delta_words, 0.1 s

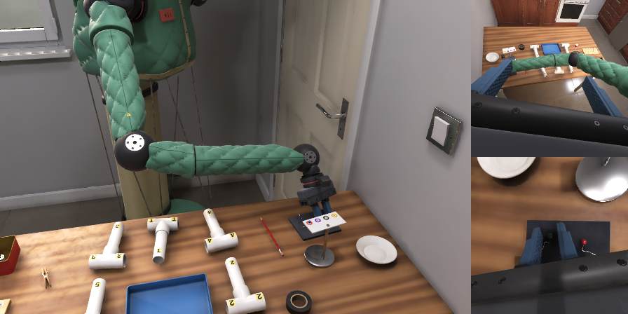R 273 764 881, 31 81 -49, -84 0 -53, 24. L 15 90 1319, -13 50 -86, -99 1 16, 110. Camera 1590, 0 51 86, 100 0 0

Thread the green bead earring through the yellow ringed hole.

R down 3 L right 0 tipaway 0
